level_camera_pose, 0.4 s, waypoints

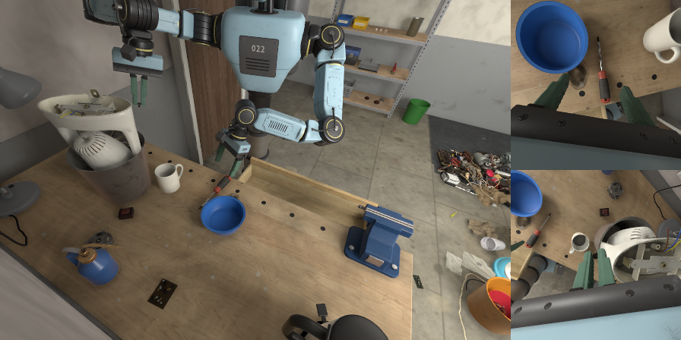R -308 319 589, -20 96 -21, -91 -26 -33, 9. L -82 564 594, -32 92 -20, -62 -5 78, 80. Camera 882, 3 70 72, 100 -5 0
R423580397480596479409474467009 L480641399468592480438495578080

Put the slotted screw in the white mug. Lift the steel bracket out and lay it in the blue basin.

R430592401475595480404479517007 L494650399496600497420499559080
